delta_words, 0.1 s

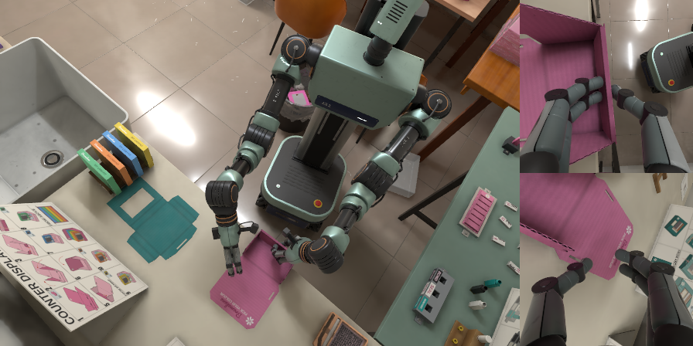R 48 969 187, 21 73 -65, 1 -67 -74, 33, tips 0 -28 146, 12 20 147, -12 25 147. L 194 1015 256, -32 90 30, 71 2 70, 7, tips 0 12 145, 12 -12 146, -12 -12 146. Base. Camera 1039, 11 89 45, 99 -12 0

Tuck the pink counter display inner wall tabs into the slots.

R right 11 down 19 near 9 tipnear 3 ccw 11 tipleft 5 close 10t500505500i500494500m500494500 L down 1 tipaway 0 close 7t500481490i500517492m500515494 B500500500
